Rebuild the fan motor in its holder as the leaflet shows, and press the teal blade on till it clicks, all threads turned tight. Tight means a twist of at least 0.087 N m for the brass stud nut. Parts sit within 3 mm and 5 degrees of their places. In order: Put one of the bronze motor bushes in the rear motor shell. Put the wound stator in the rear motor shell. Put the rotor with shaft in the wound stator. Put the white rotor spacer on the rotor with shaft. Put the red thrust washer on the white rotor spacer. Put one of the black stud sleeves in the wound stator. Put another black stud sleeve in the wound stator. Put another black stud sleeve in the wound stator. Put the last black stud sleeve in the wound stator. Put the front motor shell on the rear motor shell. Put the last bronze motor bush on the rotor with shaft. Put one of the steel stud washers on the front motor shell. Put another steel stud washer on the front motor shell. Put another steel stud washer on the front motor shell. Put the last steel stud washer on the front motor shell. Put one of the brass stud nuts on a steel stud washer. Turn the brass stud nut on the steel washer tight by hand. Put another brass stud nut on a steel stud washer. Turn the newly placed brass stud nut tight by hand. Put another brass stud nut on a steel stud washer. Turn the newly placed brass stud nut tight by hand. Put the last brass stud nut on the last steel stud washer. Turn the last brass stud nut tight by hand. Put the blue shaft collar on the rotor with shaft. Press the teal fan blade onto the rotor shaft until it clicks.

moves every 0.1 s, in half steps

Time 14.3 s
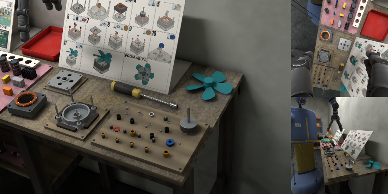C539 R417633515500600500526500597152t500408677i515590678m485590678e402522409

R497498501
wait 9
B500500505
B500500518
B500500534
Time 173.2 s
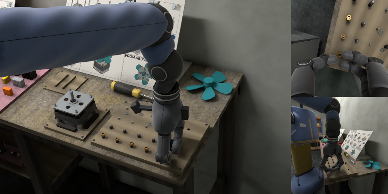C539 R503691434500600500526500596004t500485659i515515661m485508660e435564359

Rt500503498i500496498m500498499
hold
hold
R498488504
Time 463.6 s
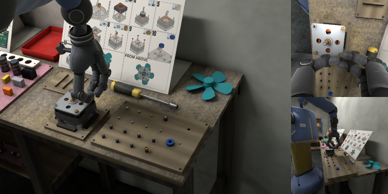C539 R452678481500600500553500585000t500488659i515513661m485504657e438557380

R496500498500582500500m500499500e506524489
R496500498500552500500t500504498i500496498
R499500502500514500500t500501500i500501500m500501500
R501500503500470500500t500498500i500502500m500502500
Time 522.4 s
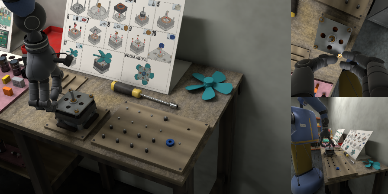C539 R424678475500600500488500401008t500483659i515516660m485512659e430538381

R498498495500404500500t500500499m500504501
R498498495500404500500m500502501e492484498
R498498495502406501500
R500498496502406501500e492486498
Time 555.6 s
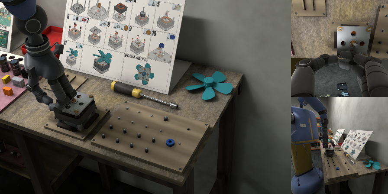C539 R425679473500600500587500450002t500486659i515511661m485510660e427532382

R493498505498592499500t500508496m500496498
R494498506498596499500i500494497
R496498507500596500500i500493497m500497499e508518493
R496498507500594500500t500507496i500492496
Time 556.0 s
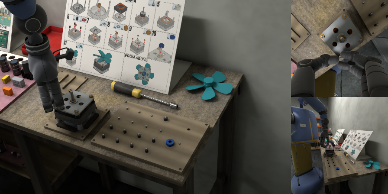C539 R425679474500600500526500403000t500488658i515511661m485506658e429535381

R496498507498596499500t500507496
R496498507498596499500t500507496m500499500e511520497
R496498507498596499500e509518496
R498498508498594499500e510520499
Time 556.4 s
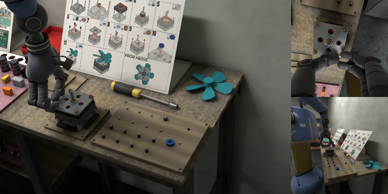C539 R425679475500600500456500410000t500488659i515511661m485505657e430539381

R498498508500586500500e509522496
R499498506501572498500e507516495
R500498504499544497500
hold
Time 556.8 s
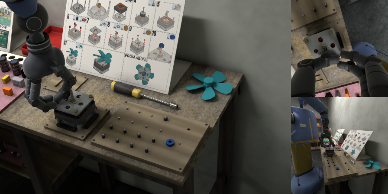C539 R425679476500600500422500437000t500489658i515511661m485505657e432541381

R495498504500502500500
hold
R495498504500498500500t500507496i500492496m500499500
R495498504500492500500t500504497i500495497m500502500
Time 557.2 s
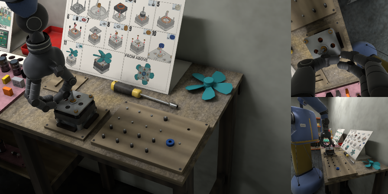C539 R426679476500600500422500438000t500489658i515511661m485504658e432541381

R494498503500480500500t500499499i500500499m500507502
R492498502500450500500t500495500i500504499m500510502
R491498500500420500500t500495500m500509502e495490502
R492496498500406500500t500495501i500504500m500505501e490484501
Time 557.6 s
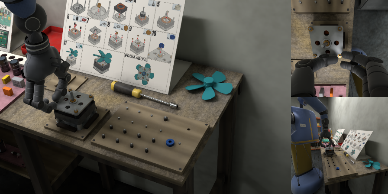C539 R424679475500600500455500410007t500484658i515514660m485514660e431540381

R496496495500404500500t500498500e491484500
R497498496502404501500i500501500
R500498496502404501500e492488498
R498498495500404500500
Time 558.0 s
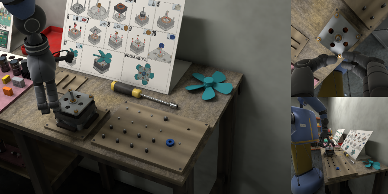C539 R424679474500600500526500403009t500483658i515515660m485515660e429536381

R499496497500404500500
R500498496500406500500e493488501
R503498495500406500500t500504500i500496500m500496500
R504498497500414500500t500505500i500495500m500495500
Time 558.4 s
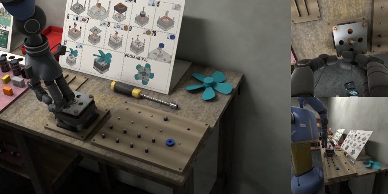C539 R425679473500600500577500437008t500484658i515515660m485514660e427533382

R503496499500428500500e495490502
Rt500499500i500495500m500495500
R497498501500504500500i500495500m500496500
R495500504500548500500t500502498i500498499m500499499
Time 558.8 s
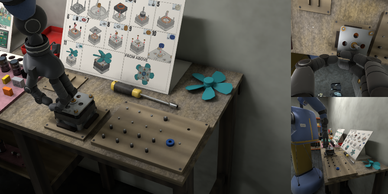C539 R425679473500600500590500457001t500485658i515510661m485508660e426531383

R493498505500580500500t500506497i500497497m500498498e508518493
R492498507500594500500t500508496i500495496m500497497e507516495
R493498508498596499500e509518496
R496498507498596499500i500492496e510520494
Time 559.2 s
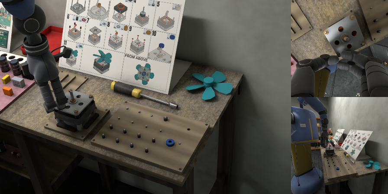C539 R424679474500600500550500413000t500487658i515512661m485505657e428534382

R498498508500596500500t500507496m500498500e510522494
R500498509500596500500e511520492
R501498507498596499500e510520494
R499498506498594499500
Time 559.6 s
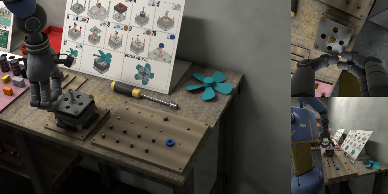C539 R425679475500600500472500404000t500488658i515511661m485504657e430538381

R499498506498594499500e510520494
R499498506500586500500
R499498506500572500500t500507496
Rt500504497i500496497m500502500
